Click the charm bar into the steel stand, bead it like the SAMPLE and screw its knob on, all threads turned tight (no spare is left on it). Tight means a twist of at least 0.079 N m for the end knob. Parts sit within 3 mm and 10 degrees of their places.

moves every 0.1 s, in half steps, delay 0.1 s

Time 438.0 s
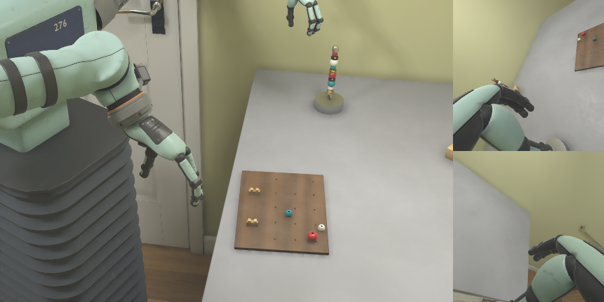C537 R482644424500600500582500443080t513490603i518589604m503590605e398596397 L553658591500600500431500572050t513492605i520430605m505429605e472622637

hold
hold
hold
hold
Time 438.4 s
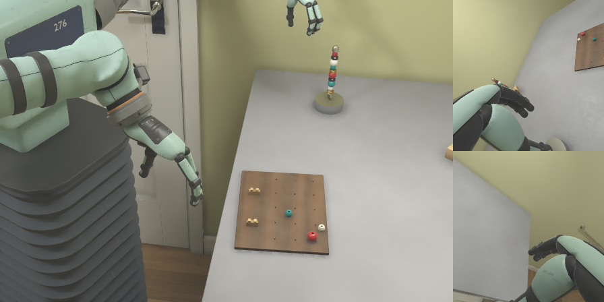C537 R482644424500600500582500443080t513490603i518589604m503590605e398596397 L553658591500600500431500572050t513492605i520430605m505429605e472622637

hold
hold
hold
hold
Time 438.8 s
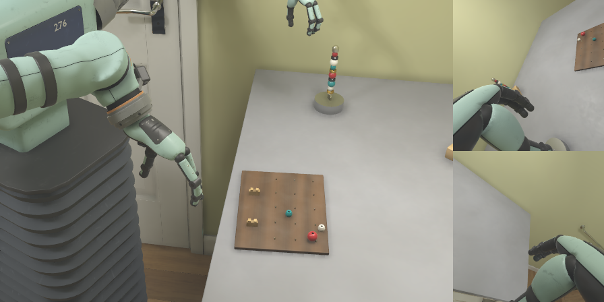C537 R482644424500600500582500443080t513490603i518589604m503590605e398596397 L553658591500600500431500572050t513492605i520430605m505429605e472622637

done
